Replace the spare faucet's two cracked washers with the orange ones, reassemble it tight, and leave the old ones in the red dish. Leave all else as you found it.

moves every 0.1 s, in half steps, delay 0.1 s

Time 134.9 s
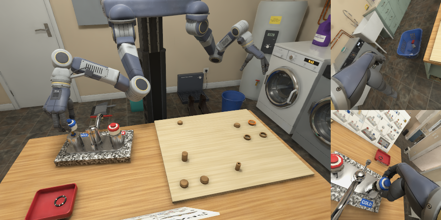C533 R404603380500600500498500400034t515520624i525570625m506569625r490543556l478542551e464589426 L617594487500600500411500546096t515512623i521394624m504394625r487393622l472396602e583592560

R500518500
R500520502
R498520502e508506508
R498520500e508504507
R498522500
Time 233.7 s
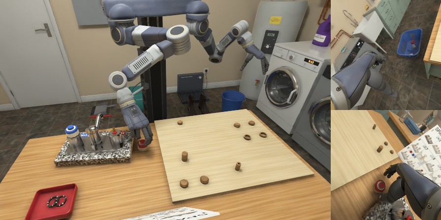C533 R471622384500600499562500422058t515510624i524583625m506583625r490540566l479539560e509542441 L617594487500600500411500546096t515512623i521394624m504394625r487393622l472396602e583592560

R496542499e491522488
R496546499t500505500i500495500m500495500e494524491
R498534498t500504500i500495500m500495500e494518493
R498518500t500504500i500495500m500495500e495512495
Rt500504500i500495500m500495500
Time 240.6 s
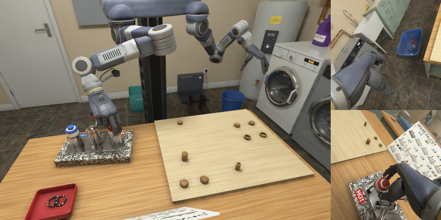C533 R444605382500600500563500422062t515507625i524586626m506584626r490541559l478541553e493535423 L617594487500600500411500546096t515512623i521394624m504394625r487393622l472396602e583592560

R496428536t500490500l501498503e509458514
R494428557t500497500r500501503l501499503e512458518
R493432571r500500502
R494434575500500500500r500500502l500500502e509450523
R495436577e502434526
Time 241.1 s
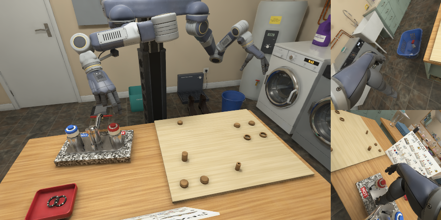C533 R443586396500600499562499422090t515494625i524599626m506599626r490541565l479539559e496523428 L617594487500600500411500546096t515512623i521394624m504394625r487393622l472396602e583592560

R493438577e501442524
R493442571
R494456555e501492506
R494470538e500502498
R496486519
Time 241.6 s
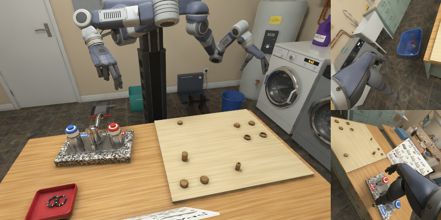C533 R442572413500600499562499422090t515494625i524599626m506599626r490541566l479539559e496515432 L617594488500600500411500546096t515512623i521394624m504394625r487393622l472396602e583592560

hold
hold
hold
hold
R497500503
R495500503
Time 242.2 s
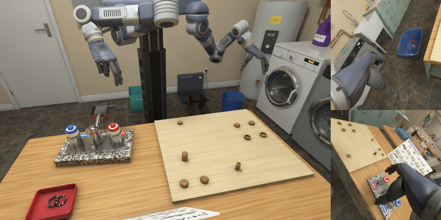C533 R442571415500600500562500422090t515494625i524599626m506599626r490541566l479539559e496515432 L617594487500600500411500546096t515512623i521394624m504394625r487393622l472396602e583592560

hold
hold
R498498500
hold
hold
hold
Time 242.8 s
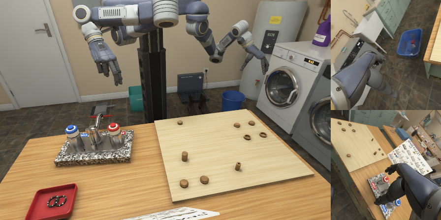C533 R442570415500600500562500422090t515494625i524599626m506599626r490541566l479539559e496515432 L617594487500600500411500546096t515512623i521394624m504394625r487393622l472396602e583592560

hold
hold
hold
hold
hold
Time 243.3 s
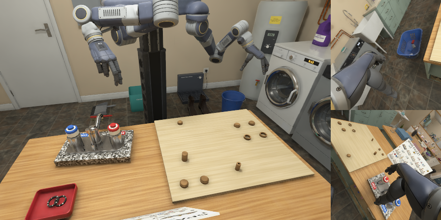C533 R442570415500600500562500422090t515494625i524599626m506599626r490541566l479539559e496515432 L617594487500600500411500546096t515512623i521394624m504394625r487393622l472396602e583592560

done
